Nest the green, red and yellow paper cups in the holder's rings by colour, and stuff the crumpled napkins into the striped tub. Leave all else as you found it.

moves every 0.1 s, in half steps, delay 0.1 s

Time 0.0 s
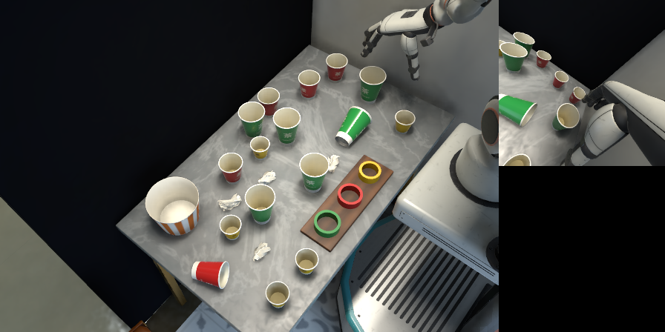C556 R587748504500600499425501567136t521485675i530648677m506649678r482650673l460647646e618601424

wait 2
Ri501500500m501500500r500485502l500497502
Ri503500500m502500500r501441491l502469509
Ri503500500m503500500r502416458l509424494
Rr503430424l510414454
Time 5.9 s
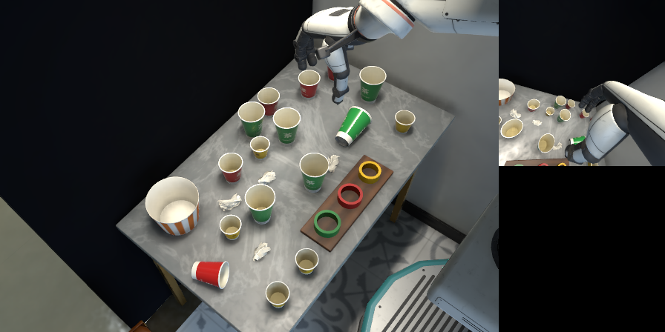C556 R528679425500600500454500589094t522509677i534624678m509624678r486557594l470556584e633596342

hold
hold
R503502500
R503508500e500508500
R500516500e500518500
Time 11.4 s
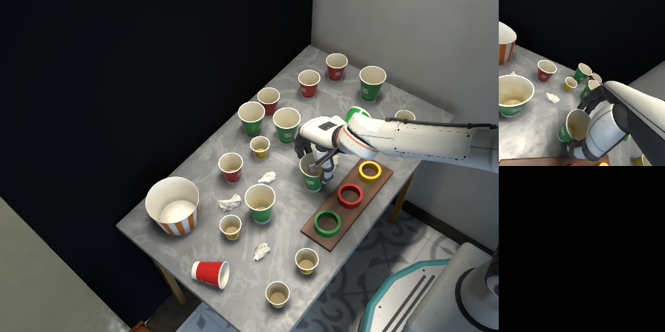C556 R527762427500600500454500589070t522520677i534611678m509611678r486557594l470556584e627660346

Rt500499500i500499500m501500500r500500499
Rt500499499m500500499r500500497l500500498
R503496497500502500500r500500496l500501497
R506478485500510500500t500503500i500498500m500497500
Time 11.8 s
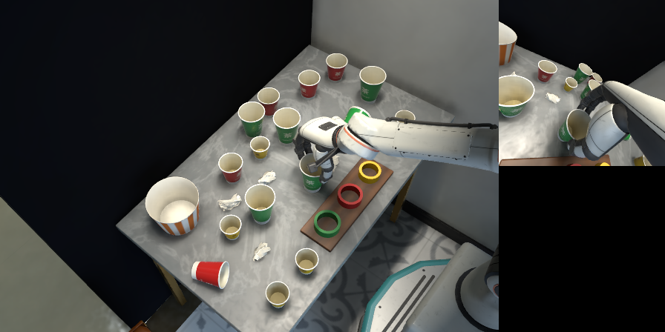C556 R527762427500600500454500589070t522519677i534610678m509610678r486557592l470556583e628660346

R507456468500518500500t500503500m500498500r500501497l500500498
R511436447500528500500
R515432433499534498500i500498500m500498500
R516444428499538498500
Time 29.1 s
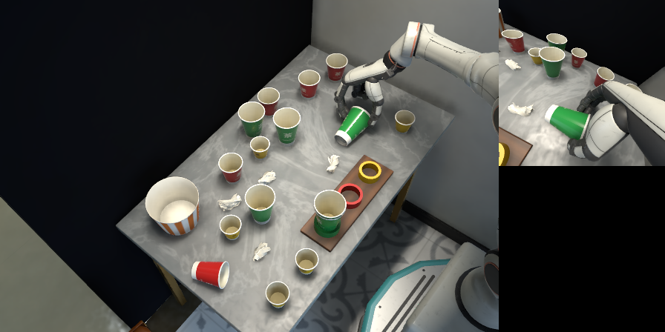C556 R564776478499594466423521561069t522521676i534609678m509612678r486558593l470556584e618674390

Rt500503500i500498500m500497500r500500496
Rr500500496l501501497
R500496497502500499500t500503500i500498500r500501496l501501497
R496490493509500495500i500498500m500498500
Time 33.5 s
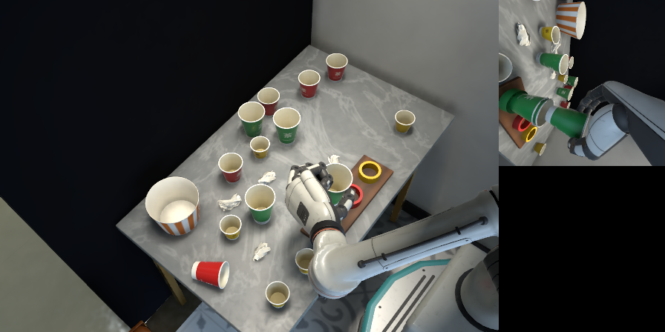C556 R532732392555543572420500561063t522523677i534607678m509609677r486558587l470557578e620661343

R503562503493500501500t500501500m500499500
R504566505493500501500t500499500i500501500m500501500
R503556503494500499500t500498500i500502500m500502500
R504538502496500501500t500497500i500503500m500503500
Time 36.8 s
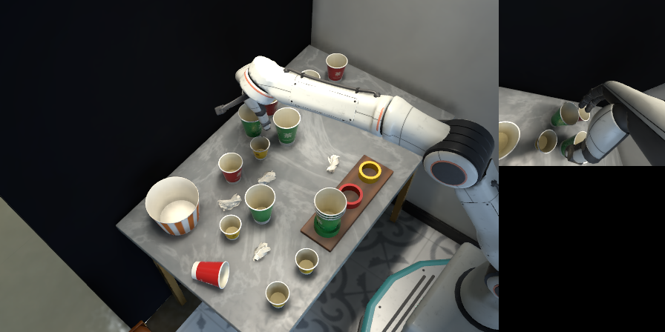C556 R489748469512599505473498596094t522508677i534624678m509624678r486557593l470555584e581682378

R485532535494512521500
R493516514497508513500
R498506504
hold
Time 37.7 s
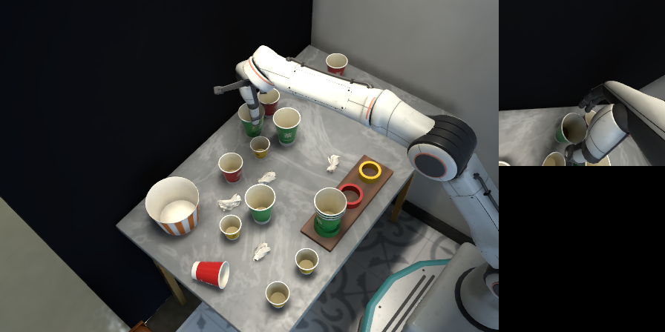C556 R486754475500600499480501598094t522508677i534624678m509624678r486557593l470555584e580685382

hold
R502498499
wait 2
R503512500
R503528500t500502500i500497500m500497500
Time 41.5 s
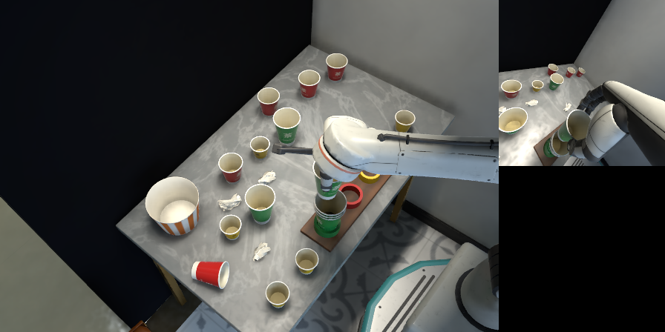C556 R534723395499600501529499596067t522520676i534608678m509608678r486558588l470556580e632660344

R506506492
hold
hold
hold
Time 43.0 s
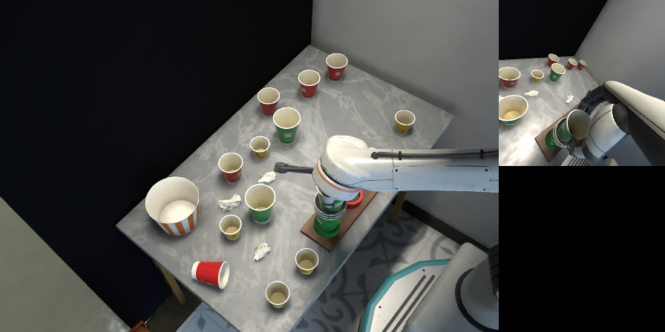C556 R534739394500600500529500596067t522520676i534608678m509608678r486558588l470556580e631660344

R500558500t500498500i500503500m500503500
R500532500t500497500i500503500m500503500
Rt500494500i500507500m500507500r500500501l500500501
R503498500t500490500i500513500m500512500r500500503l500500502
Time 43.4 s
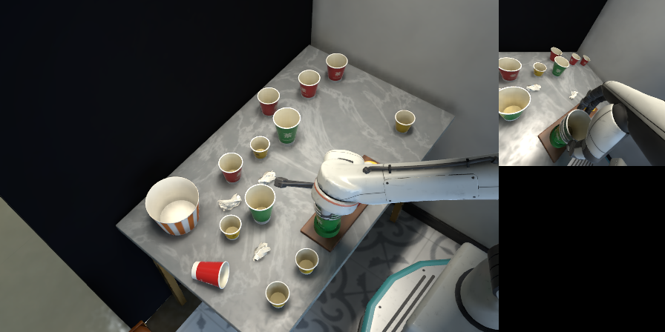C556 R534747394500600500529500596075t522516676i534612678m509613678r486558589l470556580e629660345

Rt500490500i500512500m500511500
Rt500495500m500507500r500500503l501500503
R495494504t500499500r500500503
R477480506
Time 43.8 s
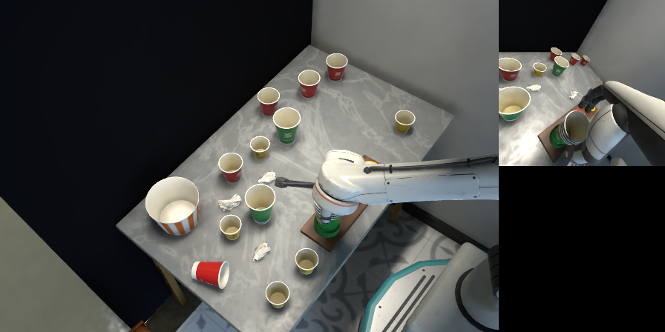C556 R534747394500600500529500596095t521508676i534624678m509624678r486558592l470556583e629660345

R455474511l500500501
R426482517
R406500521
R398516521
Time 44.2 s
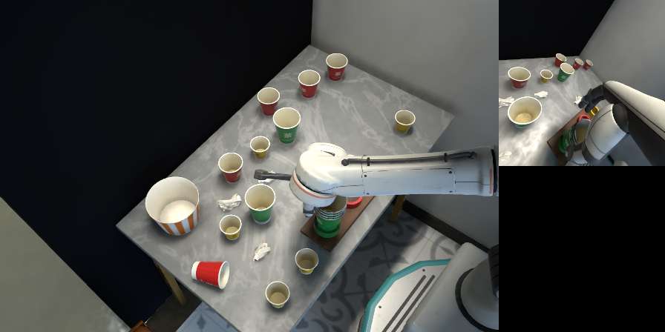C556 R519743397501600500530500596095t521508676i534624678m509624678r486558594l469556584e614662347

R400526523
R400532523
R410534520
R432534515
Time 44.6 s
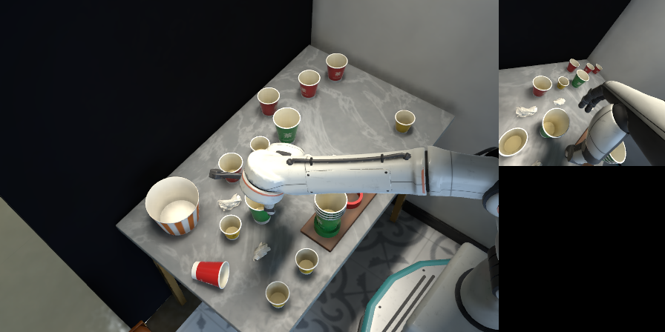C556 R497750402502600499530500595095t521508676i534624678m509624678r486558594l469556584e592669351

R456528510
R479514507
hold
hold
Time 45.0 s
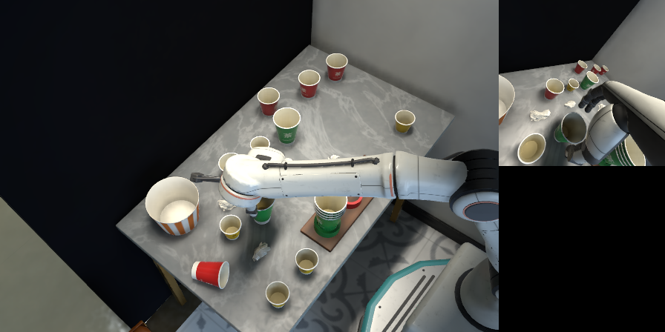C556 R491754404501600500530500596095t521508676i534624678m509624678r486558594l469556584e587672352

hold
R502498499
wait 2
R502496499
hold
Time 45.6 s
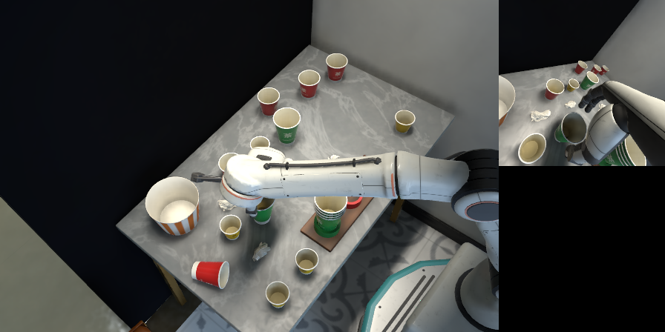C556 R491754403500600500529500596095t521508676i534624678m509624678r486558594l469556584e587671352

hold
hold
R503514500
R504530502t500504500i500497500m500497500
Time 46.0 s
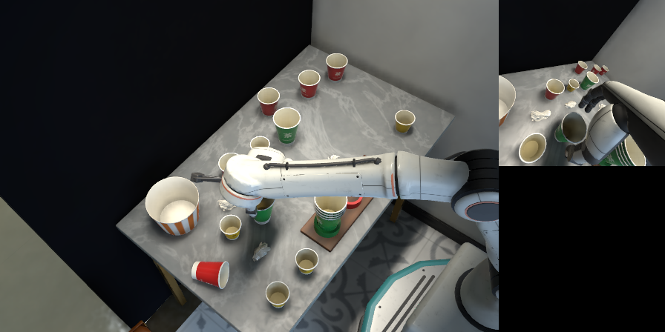C556 R491755403500600500529500596095t521508676i534624678m509624678r486558594l469556584e587672352

R504536502t500510500i500492500m500492500
R503530500t500513500i500488500m500488500
R503516500t500512500i500488500m500488500
Rt500499500i499500500m500499500
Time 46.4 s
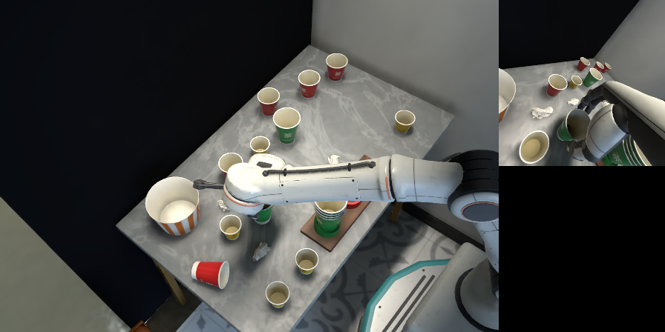C556 R491762403500600500529500596071t522520676i534612678m509612678r486558594l469556584e586672352

Rt500501500i499500500m500501500r500500498l501500499
Rm500501500r500500497l501500497
Rt500503500i500498500m500498500r500500496
Rl500500497
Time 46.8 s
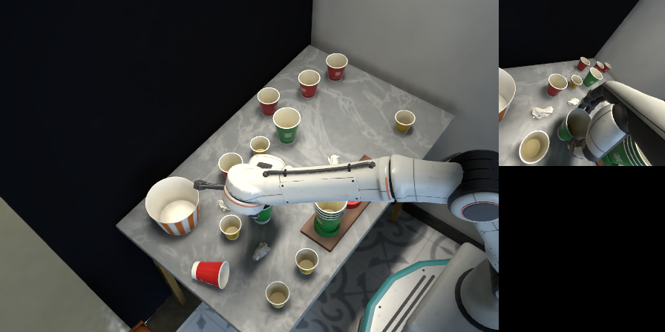C556 R491762403500600500529500596071t522520676i533613678m509613678r486558591l470556582e586672352

Rt500502500i500498500
Rm500499500
R503498503t500502500r500501499
Ri500498500
R503498500m500499500
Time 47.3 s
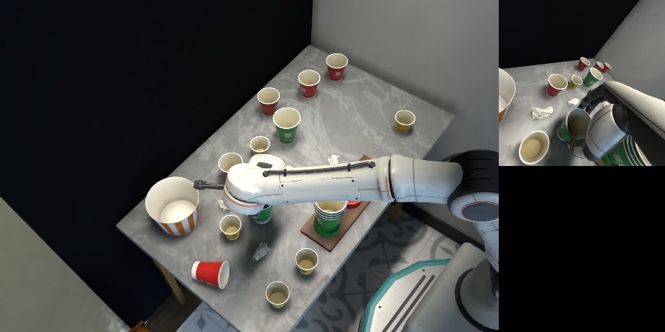C556 R491762404500600500529500596070t521521676i533612678m509611678r486558589l469556580e586672352

Rt500503500
hold
R503496500l501501500
R507482499i500498500m500499500
R514458499
R520432496
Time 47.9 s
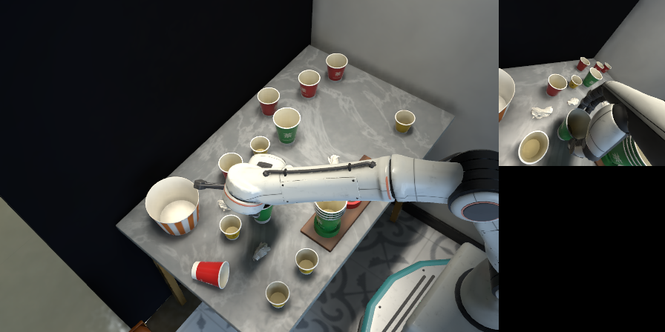C556 R492758403500600500529500596068t521522677i534612678m509611678r486558589l470557580e588671352

R529410494
R533398493
R535392492
R539398491
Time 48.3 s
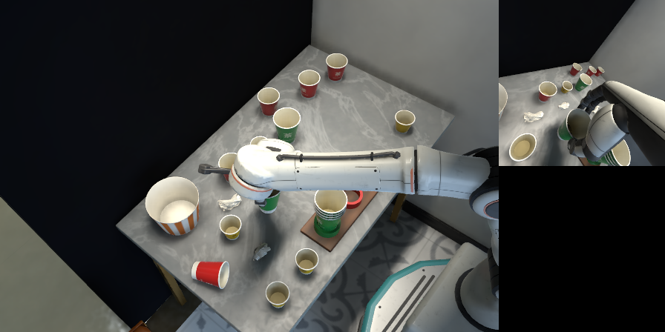C556 R498740402499600500529500596068t521522677i534612678m509611678r486558589l470557580e596667350

R552404488
R570420484
R588440482
R600466480
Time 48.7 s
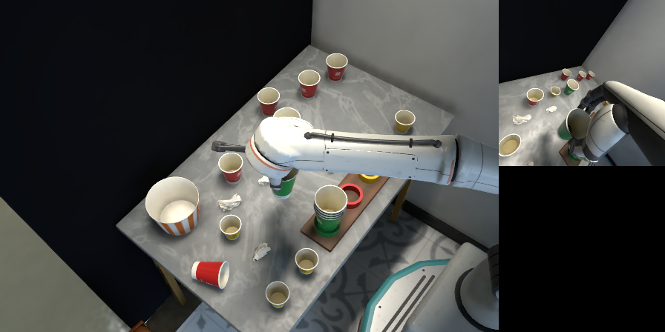C556 R510721399499600500529500596068t521522677i534611678m509611678r486558589l470557580e611662348

R606484478
R596502478
R577518483
R546520490
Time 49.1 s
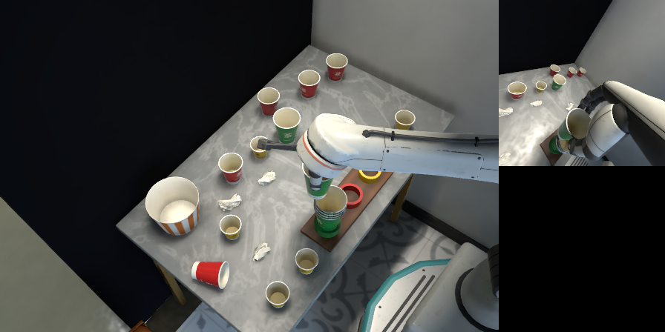C556 R530719394498600500529500596068t521522677i534611678m509611678r486558589l470557580e631660344

R520512496
hold
R501500502
Rt501503500i500498500m500499500
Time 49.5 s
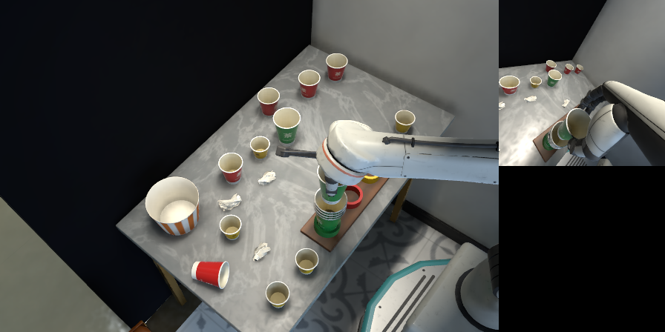C556 R534721394499600500529500596068t521522677i534611678m509610678r486558589l470557580e632660344

R501514502
R501540502
R503564500t500501500i500499500
R502578499t499500500i500501500m500501500
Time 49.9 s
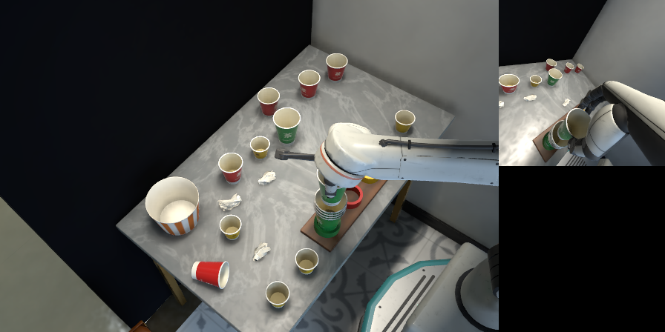C556 R535727394500600500530500596067t522522677i534611678m509610678r486558589l470557580e632660344

R503578497t500499500
R502568499t500498500i500502500m500502500
R503546500t500497500i500503500m500503500
R503520500t500496500i500503500m500504500
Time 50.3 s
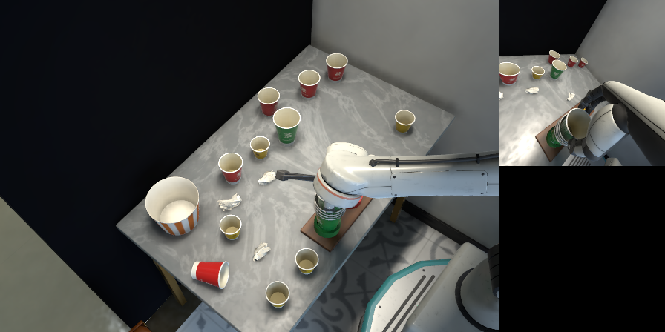C556 R535743393500600500529500596070t521521677i534613678m509612678r486558589l470557580e631660344

Rt500492500i500508500m500509500r500499502l500499502
Rt500489500i500510500m500511500r500500503l500500502
Rr500500503l500500502
R500492503m500504500r500500503l500500502
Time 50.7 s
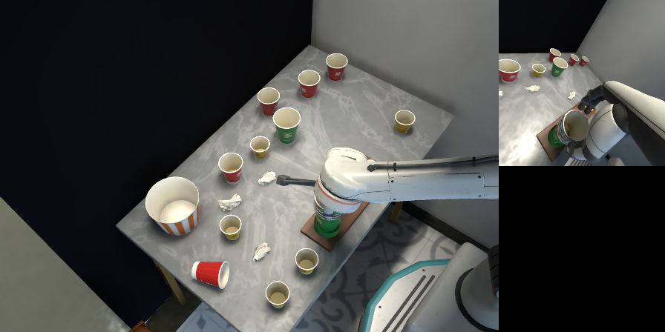C556 R535744393500600500529500596090t521511677i534622678m509622678r486558591l469556582e631660344

R499470508t500499500r500499502
R495450522l501499502
R485456557
R472476588
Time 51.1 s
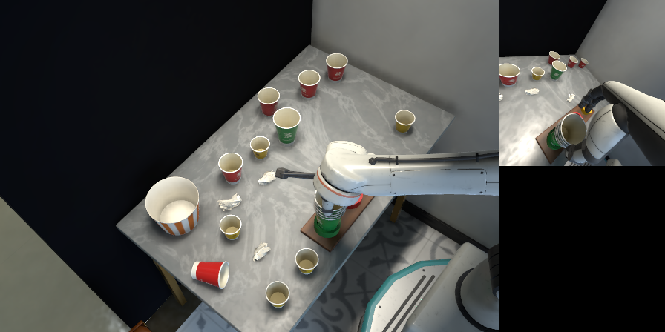C556 R534737397500600500529500596094t521509677i534624678m509624678r486557593l470555584e629660345

R467502605502498499500
R468518606
R468526606
R467526608
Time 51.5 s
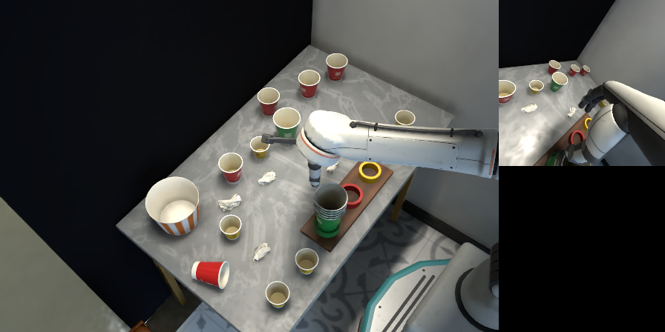C556 R527738419501600499529501596094t521509677i534624678m509624678r486557593l470555585e616661350

R467526605
R468526606
R469526604
R469528604
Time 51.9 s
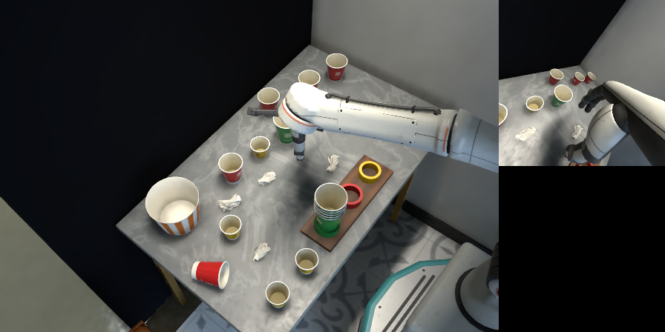C556 R519744442501600499529501596094t521509677i534624678m509624678r486557593l470555585e602666360

R467530605504498502500
R469530598
R475532577
R485532554
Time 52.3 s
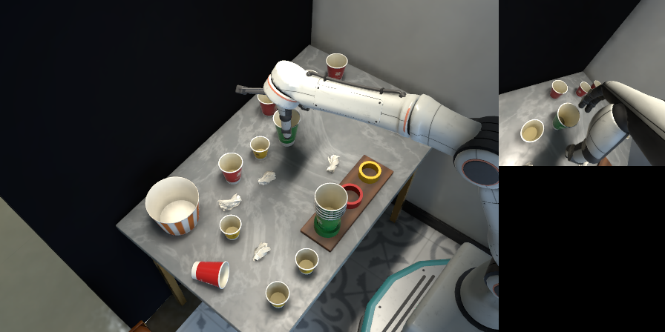C556 R513750463501600499528501596094t521509677i534624678m509624678r486557593l470555585e591674372

R493518526
R498504507
hold
R502500499501500502500
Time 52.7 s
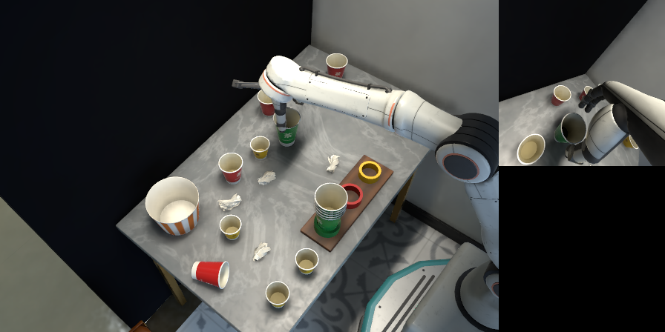C556 R511754468501600500528500596094t521509677i534624678m509624678r486557593l470555585e589676374

hold
R500502500
R500516500
R502530499t500503500i500498500m500497500
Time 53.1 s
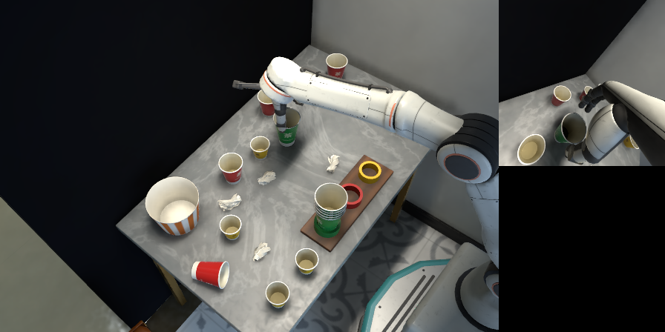C556 R511755468500600500528500596094t521509677i534624678m509624678r486557593l470555585e589676374

R502536499t500509500i500492500m500491500
R502528499t500512500i500489500m500488500
R502514499t500511500i500489500m500488500
R503504500t500510500i500489500m500495500
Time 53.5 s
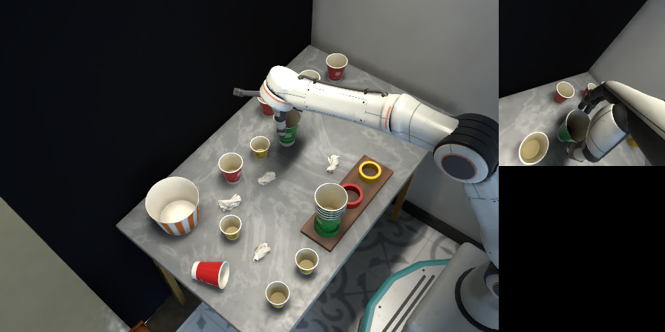C556 R511762468500600500528500596075t521518677i534615678m509614678r486557593l470555585e588676375

Rt500502500i500495500m500495500
Rt500499500i500500499m500499500
Rt501500500m500499500r500500498l500501498
R502496499t501503500i500499500m500498500r500500497l500501497
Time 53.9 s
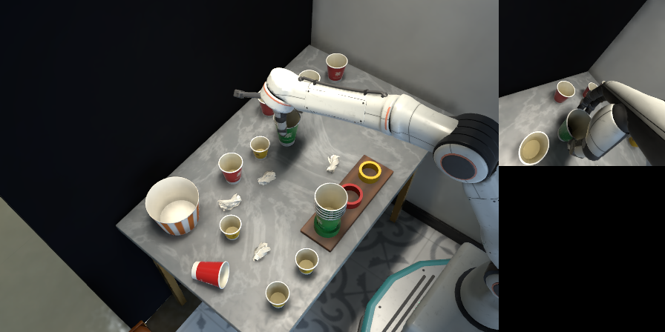C556 R511762468500600500528500596069t521520677i534611678m509610678r486557593l470555585e588676375

R502490496i500498500r500501496l500501497
R506470485
R510448471i500498500l501500499
R516426456l501500499
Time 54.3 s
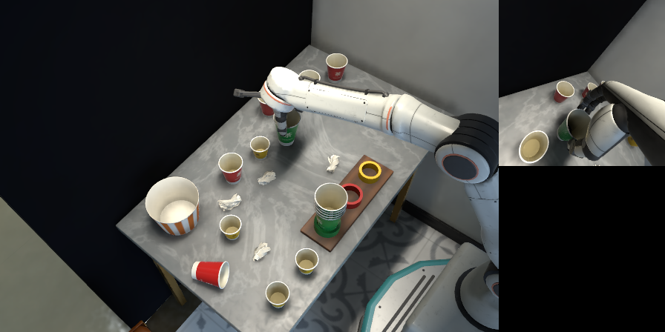C556 R511758466500600500528500596068t522520677i534610678m509609678r486558590l469556581e591674372

R520414445t500503499r500500499
R522414433
R526422424
R527432416
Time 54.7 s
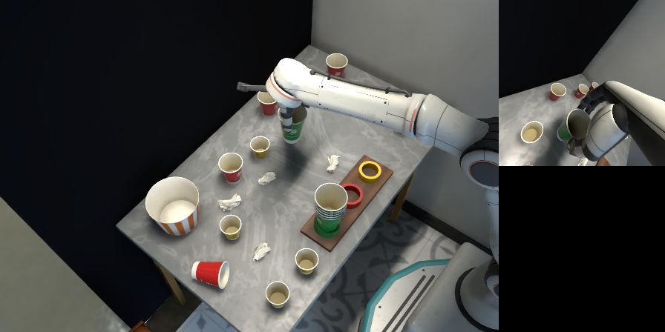C556 R515740454499600501528499596067t522521676i534610678m509609678r486558589l470556580e600667363

R530438411
R532446406497502500500
R532450404
R531450402
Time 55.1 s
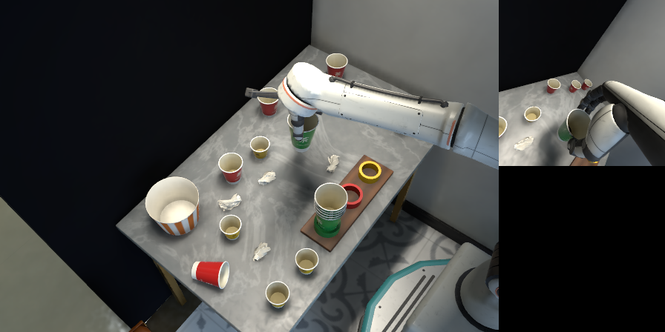C556 R521728435499600501529499596067t522521676i534610678m509609678r486558589l470556580e612662353

R532450404497500497500
R533454405
R532458404
R533470398
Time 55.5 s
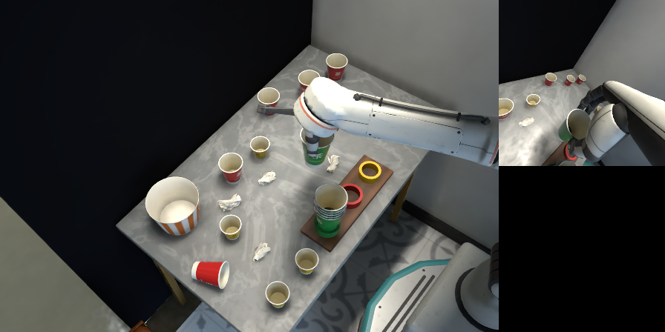C556 R528717414499600502529499596067t522521676i534610678m509609678r486558589l470556580e624660346

R531488402
R526514424496502498500
R516528450
R508522475i500498500m500498499
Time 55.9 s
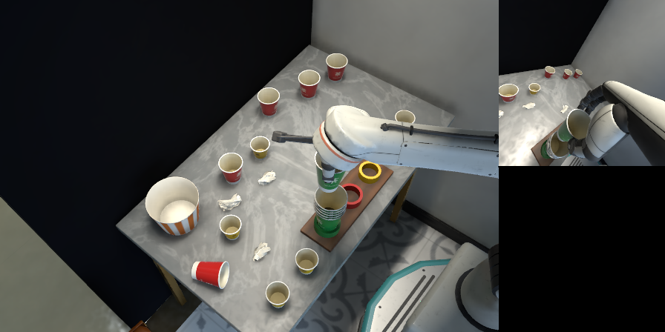C556 R534717396499600502530499595067t522521676i534610678m509609678r486558589l470556580e632660344

hold
hold
hold
hold
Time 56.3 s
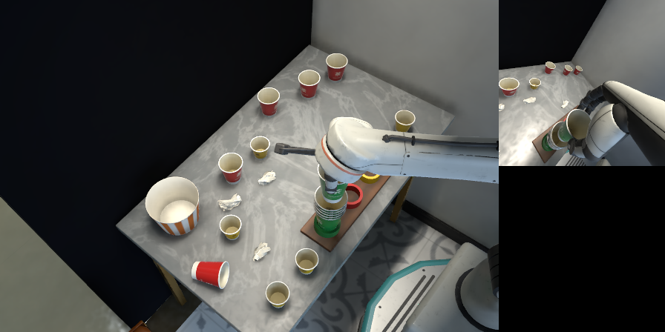C556 R534718394500600500530500595066t522521676i534609678m509608678r486558589l470556580e632660344

hold
R500502500
hold
hold
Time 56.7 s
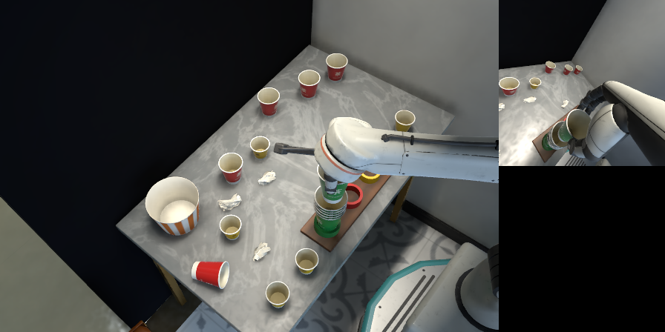C556 R534719394500600500530500595066t522521676i534609678m509608678r486558589l470556580e632660344

R503498500
hold
R503504500
R500528500
R500554500501500502500
R500574500504500502500t500501500i500499500m500499500
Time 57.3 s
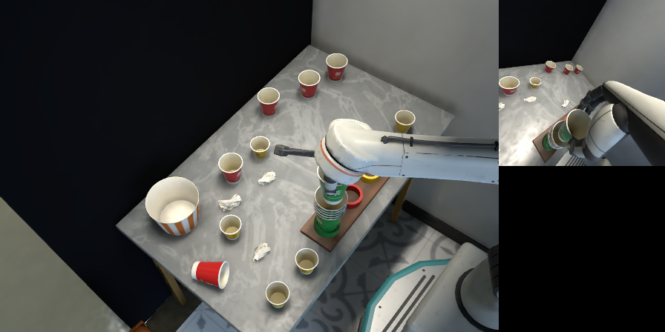C556 R534723393500600500530500595066t522521676i534609678m509608678r486558589l470556580e632660344

R502580499t500499500i500501500m500501500
R500572497503500503500t500498500i500502500m500502500
R500556497t500498500i500503500m500503500
R502530499501500502500t500497500i500503500m500503500
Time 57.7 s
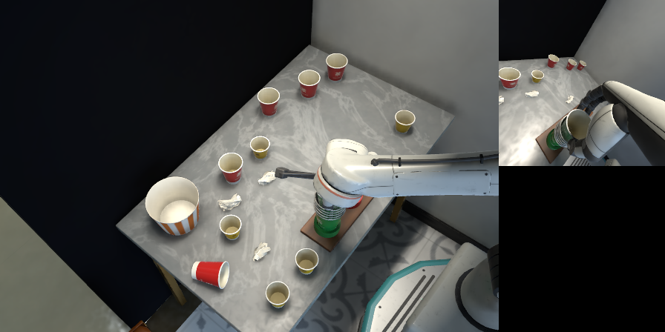C556 R534739393498600502530498596069t521520676i534610678m509610678r486558589l470556580e631660344

R503508500t500494500i500507500m500507500r500500501l500500501
Rt500489500i500512500m500512500r500500503l500500502
Ri500511500m500511500
Rt500495500m500507500r500500503l500500502
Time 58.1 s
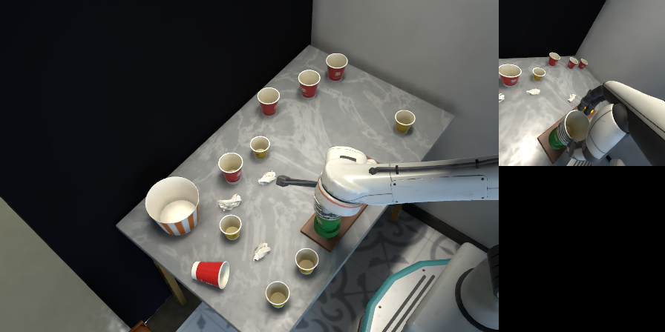C556 R534742393498600503530498595087t521512676i534620678m509620678r486558591l470556582e631660344

Rr500499502l500499502
R501492502
R499470508500498500500r500500501
R494452521500496500500t500505500i499497500m500497500l501500501
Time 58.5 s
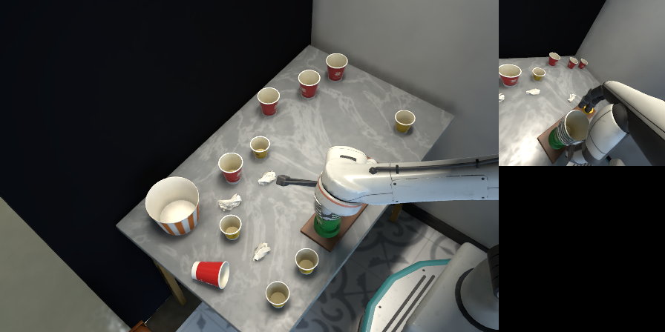C556 R534740393498600503529498596094t521509676i534624678m509624678r486557593l469555584e632660344

R484456552500494500500i499496500m500495500
R473472584499494498500i500496500
R468496599t500504501i500499500m500499500l500500499
R465514602500496500500t500504501i500499500m500499500r499500497l500500498
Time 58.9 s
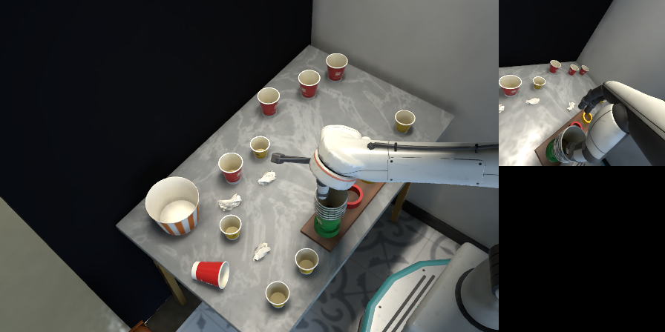C556 R529733406499600501526499597085t521513676i534620678m509619678r486557594l470555585e625660346

R464522605t500500501i500498500r499500500l500500501
R466522603504496502500t500499500r500500501l500500501
R466522600504496502500i500499500
R465522602503496503500
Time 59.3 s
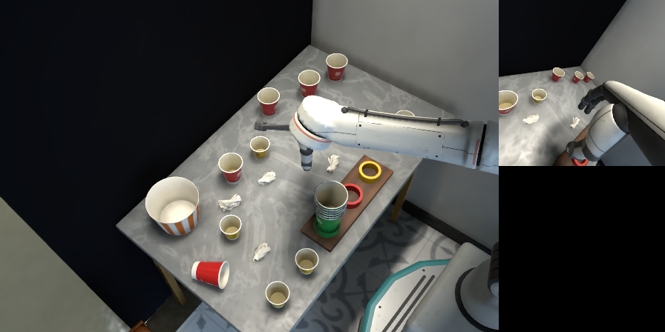C556 R522737428500600501523499597083t521515677i534619678m509619678r486557594l470555585e612662353

R464524605501496502500
R466524603501494502500
R465524602
R467522602504496502500
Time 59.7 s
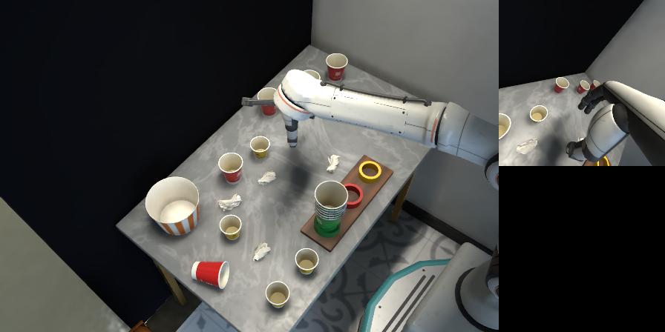C556 R514743450500600499519501598083t521515677i534619678m509619678r486557594l469555585e599668364

R465522602504496502500
R466522600503496503500
R465524602503496503500
R466528600503496503500
